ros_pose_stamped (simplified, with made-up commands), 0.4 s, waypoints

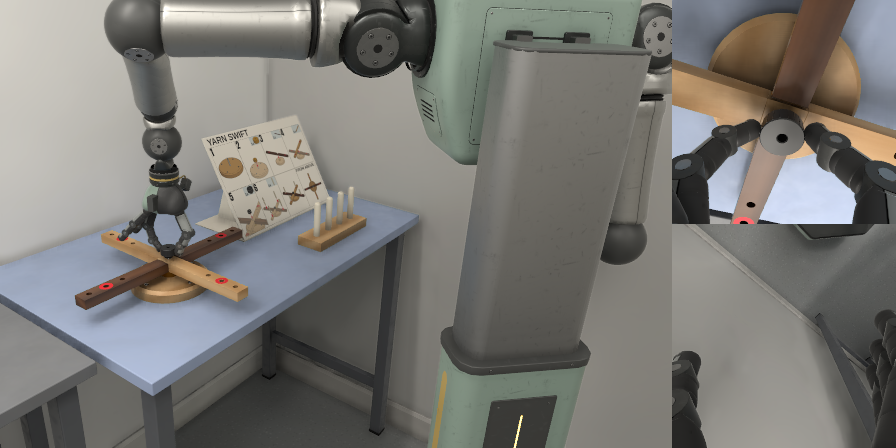R 366 -237 905, 1 0 -100, 0 100 0, 126, tips 0 -75 145, 23 74 147, 0 74 147, -23 74 147. L 326 590 922, 0 0 -100, -51 -86 -1, 32, tips 0 25 145, 23 -103 129, 0 -25 146, -23 -103 129. Base. Camera -853 467 1477, 90 -19 -39, -18 -98 5
right_pose: {position: {x: 0.3661, y: -0.2370, z: 0.9046}, orientation: {x: 0.001, y: 1.000, z: 0.000, w: 0.003}}
right_gripper: {position: 0.1261}
right_thumb: {thumb_x: 0.0000, thumb_y: -0.0753, thumb_z: 0.1451}
right_index: {index_x: 0.0230, index_y: 0.0736, index_z: 0.1467}
right_middle: {middle_x: 0.0000, middle_y: 0.0736, middle_z: 0.1467}
right_ring: {ring_x: -0.0230, ring_y: 0.0736, ring_z: 0.1467}
left_pose: {position: {x: 0.3264, y: 0.5904, z: 0.9220}, orientation: {x: -0.965, y: 0.262, z: -0.001, w: 0.003}}
left_gripper: {position: 0.0318}
left_thumb: {thumb_x: 0.0000, thumb_y: 0.0246, thumb_z: 0.1448}
left_index: {index_x: 0.0230, index_y: -0.1026, index_z: 0.1291}
left_middle: {middle_x: 0.0000, middle_y: -0.0249, middle_z: 0.1465}
left_ring: {ring_x: -0.0230, ring_y: -0.1027, ring_z: 0.1290}
base: {forward: 0.0000, left: 0.0000, turn_left: 0.000}

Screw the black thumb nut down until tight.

right_pose: {position: {x: 0.3662, y: -0.2367, z: 0.9047}, orientation: {x: 0.000, y: 1.000, z: 0.000, w: -0.001}}
left_pose: {position: {x: 0.3258, y: 0.5903, z: 0.9222}, orientation: {x: -0.814, y: 0.581, z: -0.002, w: 0.001}}
left_gripper: {position: 0.0126}
left_thumb: {thumb_x: 0.0000, thumb_y: 0.0085, thumb_z: 0.1397}
left_index: {index_x: 0.0230, index_y: -0.0937, index_z: 0.1367}
left_middle: {middle_x: 0.0000, middle_y: 0.0005, middle_z: 0.1374}
left_ring: {ring_x: -0.0230, ring_y: -0.0935, ring_z: 0.1365}
base: {forward: 0.0001, left: 0.0000, turn_left: 0.000}
